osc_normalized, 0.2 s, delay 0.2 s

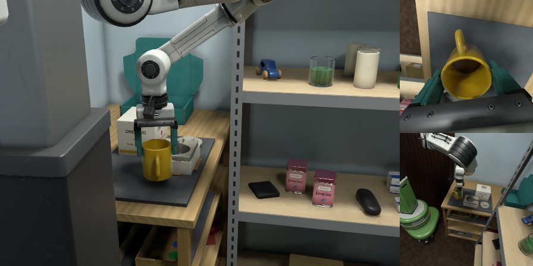R 544 -21 113, 0 0 -100, -22 97 0, 81. Base. Camera -486 -237 552, 93 9 -35, 10 -100 0

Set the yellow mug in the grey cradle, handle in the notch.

[0.055, -0.015, 0.086, -0.001, 0.001, -0.390, -0.52, 0.000, 0.000, 0.000]
